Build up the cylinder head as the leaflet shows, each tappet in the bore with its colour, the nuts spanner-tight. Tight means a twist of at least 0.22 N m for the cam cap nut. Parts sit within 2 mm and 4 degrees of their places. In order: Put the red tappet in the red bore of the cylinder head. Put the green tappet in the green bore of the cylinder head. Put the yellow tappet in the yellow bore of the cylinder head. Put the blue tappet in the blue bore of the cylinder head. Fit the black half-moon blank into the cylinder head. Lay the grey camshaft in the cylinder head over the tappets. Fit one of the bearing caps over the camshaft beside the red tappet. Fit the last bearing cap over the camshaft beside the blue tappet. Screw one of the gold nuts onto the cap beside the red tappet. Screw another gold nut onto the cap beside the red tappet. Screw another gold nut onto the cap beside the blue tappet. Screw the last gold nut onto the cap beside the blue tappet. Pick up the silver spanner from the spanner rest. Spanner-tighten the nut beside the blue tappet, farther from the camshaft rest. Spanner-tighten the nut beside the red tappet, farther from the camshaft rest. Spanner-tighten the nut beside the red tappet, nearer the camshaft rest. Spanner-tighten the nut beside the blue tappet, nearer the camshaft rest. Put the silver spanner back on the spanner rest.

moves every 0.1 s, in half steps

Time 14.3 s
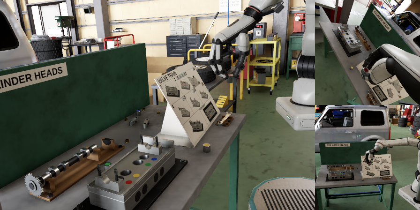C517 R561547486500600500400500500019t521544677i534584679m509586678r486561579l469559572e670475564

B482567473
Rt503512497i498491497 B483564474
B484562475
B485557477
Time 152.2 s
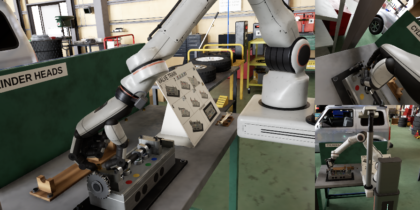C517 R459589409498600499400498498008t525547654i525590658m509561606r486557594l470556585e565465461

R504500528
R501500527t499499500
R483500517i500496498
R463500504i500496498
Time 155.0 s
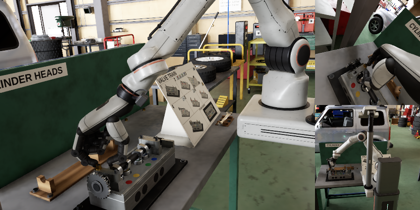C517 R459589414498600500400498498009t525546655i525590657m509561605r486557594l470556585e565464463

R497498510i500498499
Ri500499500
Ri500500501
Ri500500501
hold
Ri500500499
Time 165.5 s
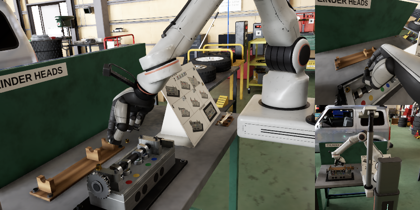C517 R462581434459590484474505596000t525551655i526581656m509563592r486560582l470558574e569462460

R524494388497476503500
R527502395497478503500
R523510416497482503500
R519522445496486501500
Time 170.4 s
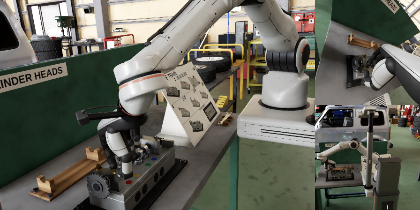C517 R472588402500600500452500588010t524545655i525590657m509562605r486557594l470556584e560481441

R524498519i500498500
R497496541
R475496538
R470498511
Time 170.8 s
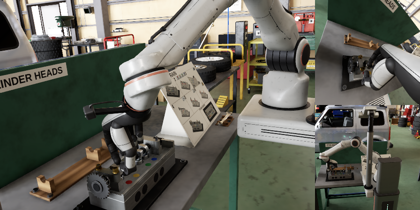C517 R472588408499600500452500588009t524545655i525588657m509562605r486557594l470556584e561478444

R470500487
R465500485t503502499
R476498479t505504499
R504500463t505506498
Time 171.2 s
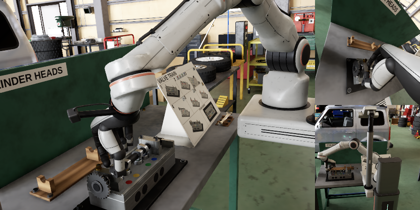C517 R466588404500600500452500588011t524543655i525588657m509562605r486557594l470556584e557483442

R526500465t502503499
R532498493t500501500
R534498518t499499501
R540500518
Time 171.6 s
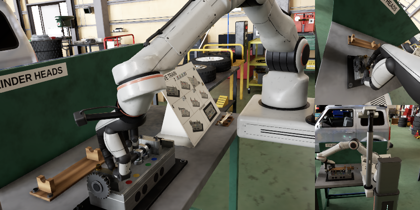C517 R471588402499600500452500588009t525546655i525590657m509562605r486557594l470556584e560481441

R527498522t499499500
R497498541i500497499
R474498541
R470500511i500500499
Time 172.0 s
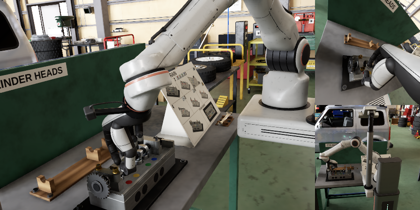C517 R472588408499600500452500588009t524545655i525588657m509562605r486557594l470556584e561478444

R471498485i500501500
R465498485i500501500
R474498479t506504499
R504502463t505506499
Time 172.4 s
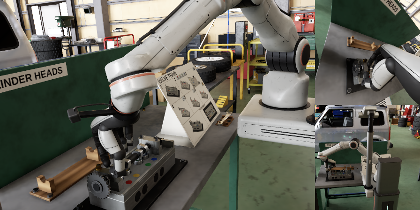C517 R466588405500600500452500588013t523541655i525589656m509562605r486557594l470556584e557483442

R528500465t502503499i500499500
R533498493t499500500
R531498517
R540500518
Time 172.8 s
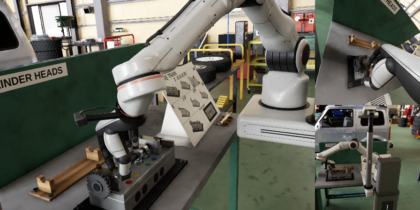C517 R470588401499600500452499588009t525546654i525590657m509562605r486557594l470556584e560482441

R528498524
R497498541i500497499
R475498538i500499500
R470498511
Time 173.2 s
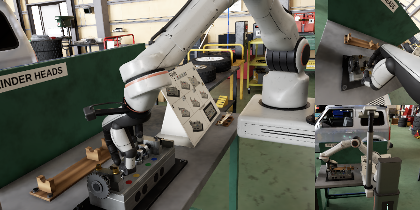C517 R472588408499600500452500588009t525545655i525588657m509562605r486557594l470556584e561478444

R469498485
R465498485
R476500479t506504499
R504502463
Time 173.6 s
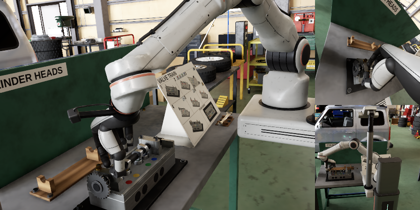C517 R466588404500600500452500588010t524544655i525588657m509562605r486557594l470556584e557483442

R526500465t502503499
R533496493t499500500
R534498518
R540500518i500498499
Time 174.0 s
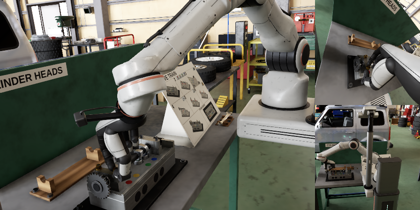C517 R471588402499600500452500588009t525546654i525590658m509562605r486557594l470556584e560481441

R525498523
R495496540i500497498
R475498538i500499499
R472500510
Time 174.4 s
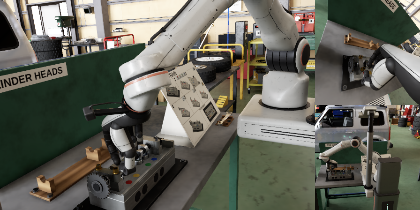C517 R472588407499600500452500588009t524545655i525588656m509562605r486557594l470556584e561478444

R472500486
R465498485
R476498479t506504499
R504502463
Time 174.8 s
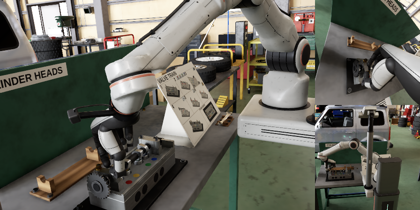C517 R466588405499600500452500588012t523542655i525588656m509562605r486557594l470556584e557484441

R526500465
R532498495t499500500
R532498519
R540500518i500498500
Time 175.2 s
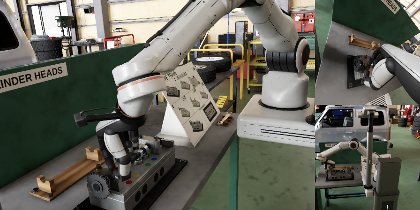C517 R471589402499600500452500588009t525546654i525590657m509562605r486557594l470556584e560482441

R532498512
R515500512i500497500
R502500512i500499500
hold
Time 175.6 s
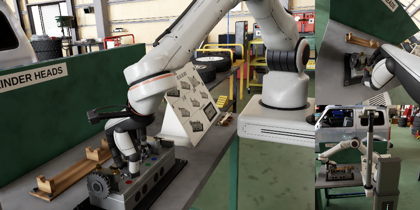C517 R475589404499600500452500588008t524546654i525588657m509562605r486557594l470556584e562478442

hold
R501498502
hold
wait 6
R501500504
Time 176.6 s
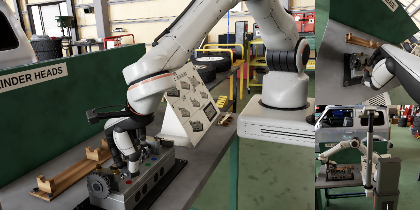C517 R475589404499600500452500588008t524546654i525588657m509562605r486557594l470556584e562478442

hold
hold
hold
R491494518
R479492531500502500500
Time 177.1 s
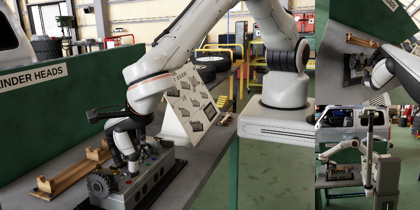C517 R474589405499600500452500588009t524545654i525588657m509562605r486557594l470556584e562478443

R472494516
R471498491
R469500483
R467498484t506503500
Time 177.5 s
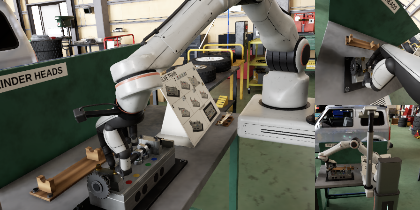C517 R468588406500600500453500588012t521542655i525588657m509562605r486557594l470556584e558482442

R490500472t505505499
R518500460t503505499
R532498476t500501500
R534498507t499499500
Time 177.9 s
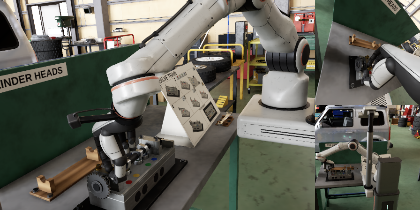C517 R469588399499600500453499588008t526547655i525589657m509562605r486557594l470556584e558485439

R537500521
R538500518
R509498525i500497498
R478498535502500499500
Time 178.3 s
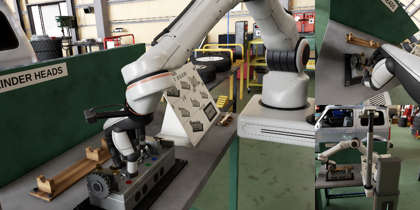C517 R474588404499600500453500588009t525545655i525588657m509562605r486557594l470556584e561479442

R471498525
R477498502i500500501
R480498492i500500501
R482500490t503503499
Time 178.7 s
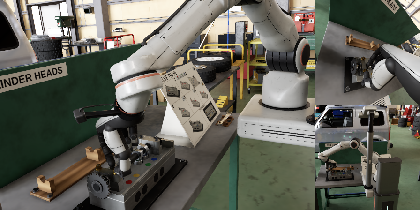C517 R469588406500600501453499588012t522542655i525588657m509562605r486557594l470556584e559482442

R497500478t503504499
R516500467t502504499
R524498479
R523498500t499500500
